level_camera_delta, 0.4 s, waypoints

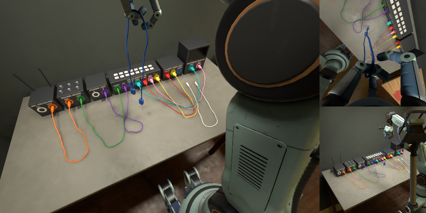R -65 158 413, -5 99 9, 61 -4 79, 28, tips 0 28 102, 16 9 132, -17 9 133. Base. Camera 589, 0 79 61, 100 0 0

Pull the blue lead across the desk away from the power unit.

R500500500500500500501t500500500i500500501m500500500 B500500500
